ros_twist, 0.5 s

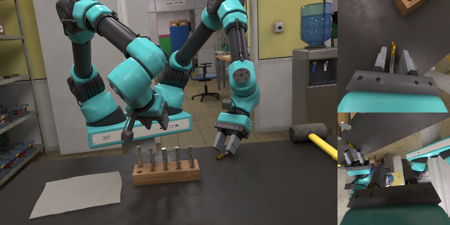R 622 -49 127, -52 44 -73, -65 -76 0, 41. L 666 139 28, 32 -60 -73, -88 -48 1, 34. Camera 1426 -248 350, -93 28 -23, 30 95 -9

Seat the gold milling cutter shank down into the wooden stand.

right_twist: {linear: {x: 0.050, y: 0.178, z: -0.058}, angular: {x: 0.00, y: 0.00, z: 0.14}}
right_gripper: {position: 0.041}
left_twist: {linear: {x: -0.069, y: 0.125, z: 0.155}, angular: {x: -0.04, y: -0.10, z: -0.67}}
left_gripper: {position: 0.074}
